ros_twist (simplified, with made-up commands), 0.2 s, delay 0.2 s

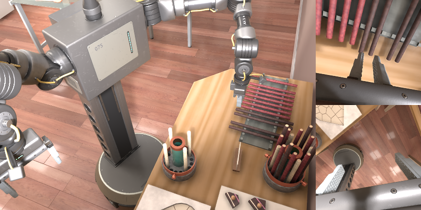R 420 -479 1248, 0 0 -100, 0 -100 0, 110. L 510 352 887, 8 -4 -100, 38 -92 6, 21. Base. Camera 901 -459 1813, -53 44 -73, 71 70 -10

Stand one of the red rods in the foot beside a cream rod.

right_twist: {linear: {x: 0.000, y: 0.000, z: 0.000}, angular: {x: 0.00, y: 0.00, z: 0.00}}
right_gripper: {position: 0.110}
left_twist: {linear: {x: 0.002, y: 0.063, z: -0.041}, angular: {x: 0.18, y: -0.22, z: -0.08}}
left_gripper: {position: 0.021}
cmd_vel: {linear: {x: 0.000, y: 0.000}, angular: {z: 0.00}}
